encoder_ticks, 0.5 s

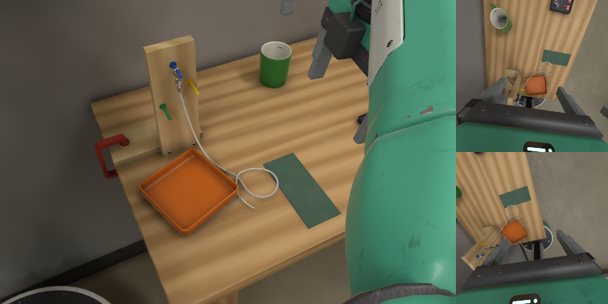R joints 91 32 -84 83 -84 96 -123, 659 -165 362, -8 7 -99, -10 -99 -6, 103. L joints 76 13 -53 71 63 -116 47, 704 88 375, 0 0 -100, 0 -100 0, 110. Torso joints 810. Camera 371 -422 681, 30 57 -76, 89 -45 2
3085,2418,1092,2987,1092,3145,645,103,2909,2193,1450,2851,2762,732,2580,110,810

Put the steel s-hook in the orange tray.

3008,2397,1131,2969,1201,3094,819,71,2909,2192,1450,2850,2762,732,2580,110,810
